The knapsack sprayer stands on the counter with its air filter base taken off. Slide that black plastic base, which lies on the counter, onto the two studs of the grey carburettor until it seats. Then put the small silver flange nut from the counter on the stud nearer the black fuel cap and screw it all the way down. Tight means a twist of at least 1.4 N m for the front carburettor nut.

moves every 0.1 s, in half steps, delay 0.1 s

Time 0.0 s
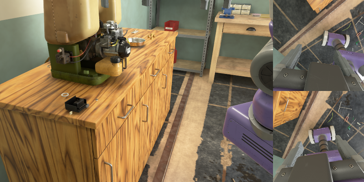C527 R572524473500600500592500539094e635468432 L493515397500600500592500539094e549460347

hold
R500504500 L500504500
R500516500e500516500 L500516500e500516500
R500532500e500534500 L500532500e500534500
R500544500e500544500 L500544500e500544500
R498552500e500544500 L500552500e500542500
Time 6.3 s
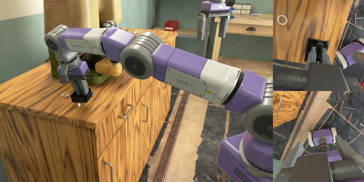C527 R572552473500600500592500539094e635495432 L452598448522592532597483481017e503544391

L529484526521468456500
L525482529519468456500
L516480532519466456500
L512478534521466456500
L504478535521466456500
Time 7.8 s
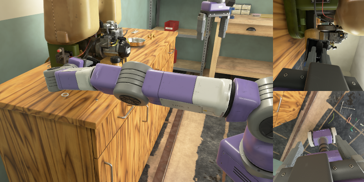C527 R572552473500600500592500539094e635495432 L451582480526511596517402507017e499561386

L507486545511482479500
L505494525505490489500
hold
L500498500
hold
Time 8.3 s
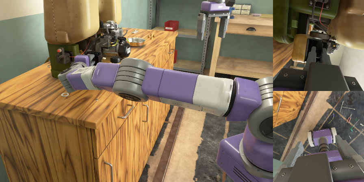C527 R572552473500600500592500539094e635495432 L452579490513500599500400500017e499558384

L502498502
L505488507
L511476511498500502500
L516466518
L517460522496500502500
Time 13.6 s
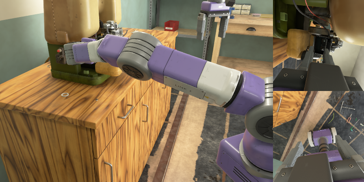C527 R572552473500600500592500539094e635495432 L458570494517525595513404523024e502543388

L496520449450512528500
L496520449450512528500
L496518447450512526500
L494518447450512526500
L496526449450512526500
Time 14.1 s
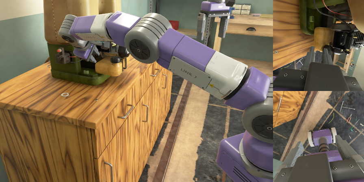C527 R572552473500600500592500539094e635495432 L457576478513572568541433562024e509532392

L498538453450512528500
L501554458450512526500
L505568462452512526500
L506578468455512525500
L505578472459510523500
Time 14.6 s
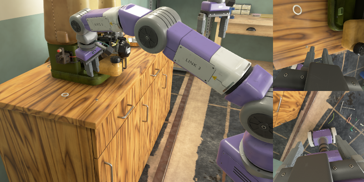C527 R572552473500600500592500539094e635495432 L457589467499594534559474576024e513529398

L507568479466508518500
L504552484474506513500
L501528490487502508500
L502508496496500503500
hold
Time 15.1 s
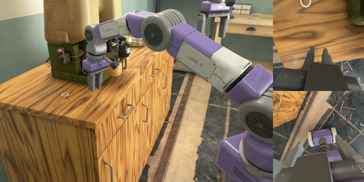C527 R572552473500600500592500539094e635495432 L457603463487599511565500576024e518530405

hold
L500512502500510500496
L500524502500518500500
L500530502500520500500
L502530502500520500500
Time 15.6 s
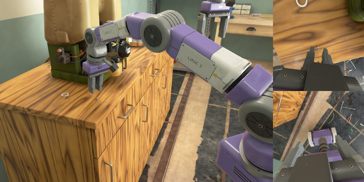C527 R572552473500600500592500539094e635495432 L458606463488599512571500570024e517531405

L504532502500518498500
L502530500500514500500
L500524500500508500500
L500516502
L500512502
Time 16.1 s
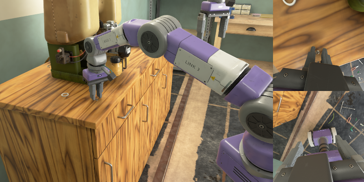C527 R572552473500600500592500539094e635495432 L458613463490599513579500561020e516535405

L500510500
hold
hold
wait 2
L498498498500500500480
hold
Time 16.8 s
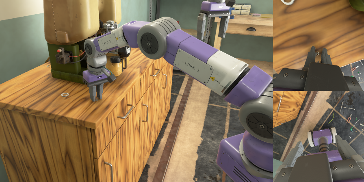C527 R572552473500600500592500539094e635495432 L458614463490599513579500561020e515536406

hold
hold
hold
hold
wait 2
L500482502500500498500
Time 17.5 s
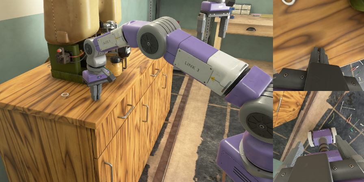C527 R572552473500600500592500539094e635495432 L458614463490599513579500561007e515536405

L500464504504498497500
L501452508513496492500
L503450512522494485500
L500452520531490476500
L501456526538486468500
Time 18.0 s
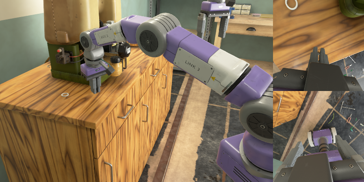C527 R572552473500600500592500539094e635495432 L458605465496597522577489563008e514533402

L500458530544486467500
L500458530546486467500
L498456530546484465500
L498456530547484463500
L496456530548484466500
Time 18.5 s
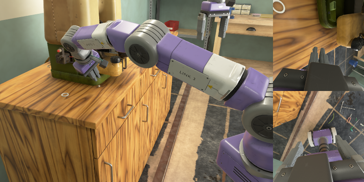C527 R572552473500600500592500539094e635495432 L458593473518579559558443558004e506538393

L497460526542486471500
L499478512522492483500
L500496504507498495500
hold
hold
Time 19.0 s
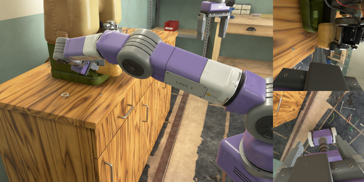C527 R572552473500600500592500539094e635495432 L458585478525555580539419543000e503542387

hold
L502508500489498505524
L504518500479496510500
L506524499468494516500
L506530497461494520500
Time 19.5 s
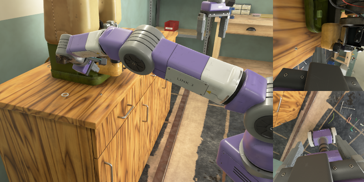C527 R572552473500600500592500539094e635495432 L458588478521564574542426553000e504539389

L506532497457492521500
L507536495453492523500
L507536493451492524500
L507534493451492524500
L505530495453492523500
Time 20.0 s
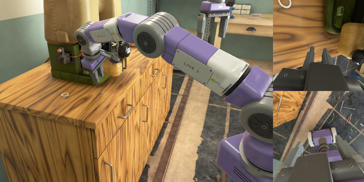C527 R572552473500600500592500539094e635495432 L460598476498593537549469581024e515533403

L505526495457492521500
L505522495466492518500
L504516497474494513500
L502508496485498508500
hold
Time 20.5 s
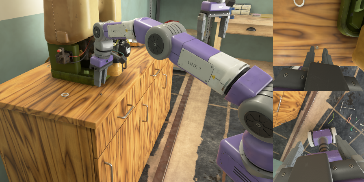C527 R572552473500600500592500539094e635495432 L461603475483598510546499589024e521539414

L500500500500500500500
hold
hold
L500512500500500500496
L498526500
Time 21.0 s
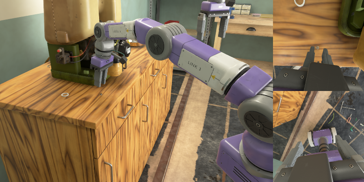C527 R572552473500600500592500539094e635495432 L461603475483598509546500589024e522540415

L498534502
L498534502500502498500
L498530502
L496526500
L498520500
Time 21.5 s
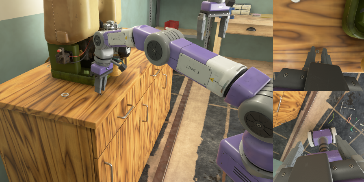C527 R572552473500600500592500539094e635495432 L460612475484598509547500588020e521545415

L500512500
L500506502
hold
hold
hold
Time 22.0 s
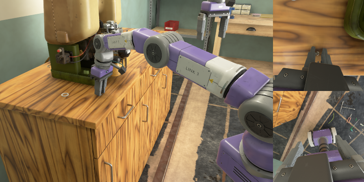C527 R572552473500600500592500539094e635495432 L460614475484598509547500588020e520547415

L500500498
L500500498500500500480
hold
hold
hold
hold
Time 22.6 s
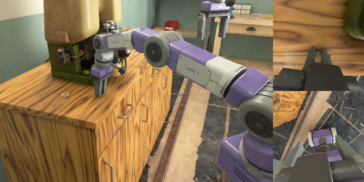C527 R572552473500600500592500539094e635495432 L460614475484598509547500588020e520546415

hold
hold
hold
L500492500
L500484498
L498480498
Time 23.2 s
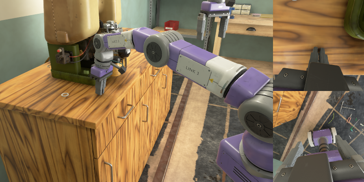C527 R572552473500600500592500539094e635495432 L460612475484598509547500588007e520545415

L498482498
L500482498
L500482498
L500488500
hold
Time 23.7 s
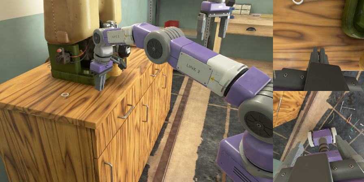C527 R572552473500600500592500539094e635495432 L460608474484598509547500588007e520543415

hold
hold
L500492504511500495500
L499482508523498491500
L497472512534498486500
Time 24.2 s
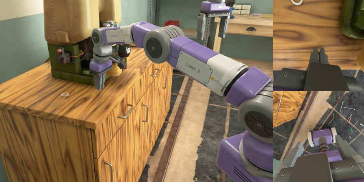C527 R572552473500600500592500539094e635495432 L460607475486598514547494588007e520542414

L496466514541498481500
L496460516547496477500
L496458518549496476500
L498456518551498476500
L496454518551498476500
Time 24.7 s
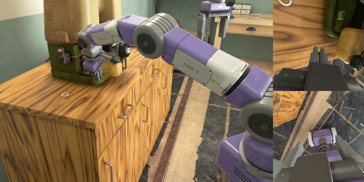C527 R572552473500600500592500539094e635495432 L459597479503585552539451578007e513533400

L494452515551496476500
L494450515553496476500
L494450515553496478500
L494450515551498478500
L497448524549498478500
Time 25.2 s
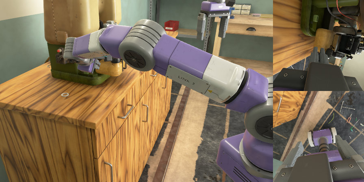C527 R572552473500600500592500539094e635495432 L458583484515549586522414546007e504536386

L498448532547498477500
L501450538545498479500
L503454541538496482500
L503462539530496485500
L504470533523498491500
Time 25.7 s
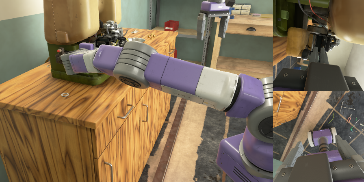C527 R572552473500600500592500539094e635495432 L458570493518509598504400508007e500548384

L502484518513500495500
L499496506
hold
L502500500500500500500
hold
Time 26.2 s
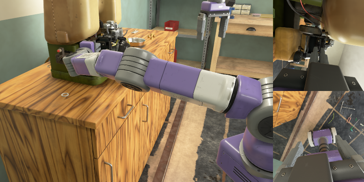C527 R572552473500600500592500539094e635495432 L458567496518500598500400500007e500552387

hold
L503502506
L506502515
L508502521
L508502521
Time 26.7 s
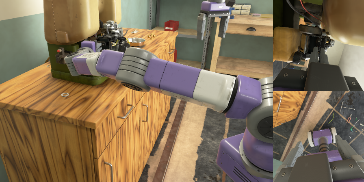C527 R572552473500600500592500539094e635495432 L459567499518500598500400500007e501553388

L508502519
L508500519
L506500515
L503500510500500498500
L501500506
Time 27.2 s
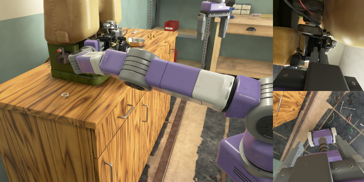C527 R572552473500600500592500539094e635495432 L461567503518500598500400500007e503555393

L502500504
hold
L502498502
hold
hold
L502496502509500545500
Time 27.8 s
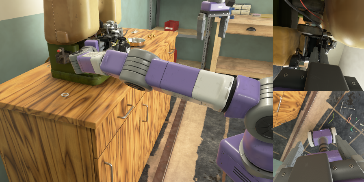C527 R572552473500600500592500539094e635495432 L461567504518500598500400500007e503555394

L502494502517500591500
L504492502520500605500
L506492501520500605500
L506494501519500607500
L508494501519500607500
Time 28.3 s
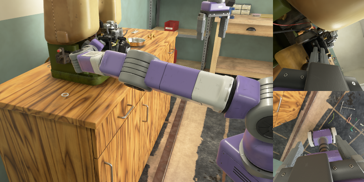C527 R572552473500600500592500539094e635495432 L461566504518500598566426488008e502555392

L508496501519500607500
L508496499519500607500
L510498499519500607500
L510500499519500607500
L510500499519502607500
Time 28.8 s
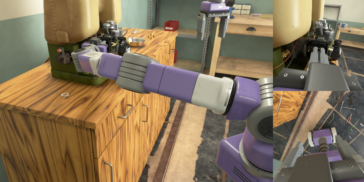C527 R572552473500600500592500539094e635495432 L463566504517501599597519483008e500555388

L508502499518502599500
L506500499513502562500
L502500496
hold
L502498496500500500500
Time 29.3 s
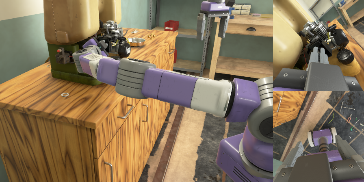C527 R572552473500600500592500539094e635495432 L464566503517500598563577489007e499557387

hold
hold
L502498496500502498510
L502498496500502498509
hold
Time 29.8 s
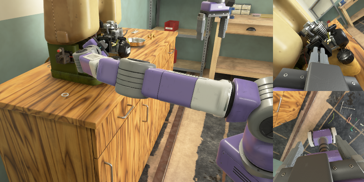C527 R572552473500600500592500539094e635495432 L464566503517500598562577489007e499557386

hold
L498502498499500492500
L496502502492500453500
L494500503485500412500
L496496503481500393500
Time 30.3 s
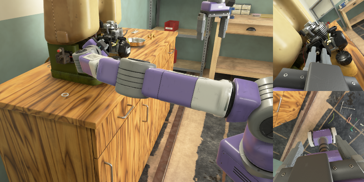C527 R572552473500600500592500539094e635495432 L464566503518500598579560486017e500556388

L496500502479500391500
L494500501479500391500
L494502501481500389500
L494502501481500389500
L496504502479500391500
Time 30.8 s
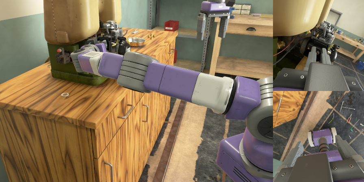C527 R572552473500600500592500539094e635495432 L462566504518500598590460484016e501555391

L496504502479500391500
L500504500481500389500
L500506500481500389500
L500506500479500389500
L502504500479500391500
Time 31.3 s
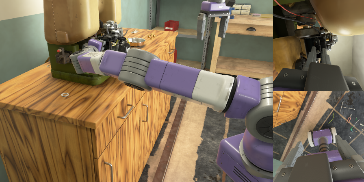C527 R572552473500600500592500539094e635495432 L462567504518500598520402496016e502554392

L502502500481500391500
L502502500481500389500
L504502500479500389500
L504500500479500391500
L502500498481500391500
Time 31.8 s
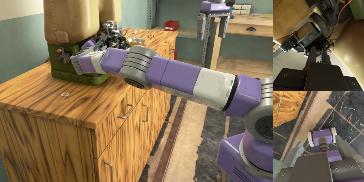C527 R572552473500600500592500539094e635495432 L462568504518500598426434514016e503552393

L502500498481500389500
L502500500479500389500
L502498502479500391500
L502498500481500391500
L500498500481498389500
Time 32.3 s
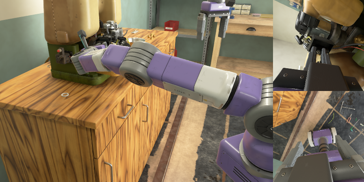C527 R572552473500600500592500539094e635495432 L463568504518500598407533517016e503550394

L498498500479500389500
L500498500479500389500
L500500500480500397484
L498500500488500436500
L498500500497500477500
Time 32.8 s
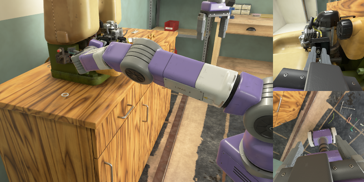C527 R572552473500600500592500539094e635495432 L463567504518500598481598503016e504549394

hold
L500500500
hold
L500498500501500508500
L500498500508500547500
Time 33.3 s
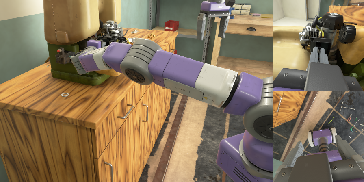C527 R572552473500600500592500539094e635495432 L463568504518500598491600502007e504549395

L500498500516500587500
L500498500520500605500
L500498500521500611500
L500498500521500611500
L502498500521500611500
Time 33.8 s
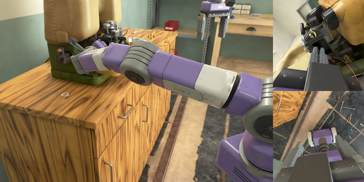C527 R572552473500600500592500539094e635495432 L463568504518500598425565513007e504550394

L502498500521500611500
L502498500521500609500
L502498500521500609500
L502498500521500611500
L504498500519500611500
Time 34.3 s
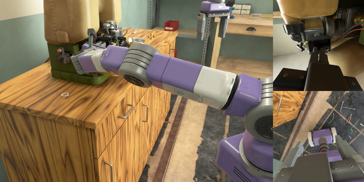C527 R572552473500600500592500539094e635495432 L463568504517500598407466516007e503551393

L504498500519502611500
L504498500521502609500
L504498500521502609500
L504498500519500611500
L504500500519502611500
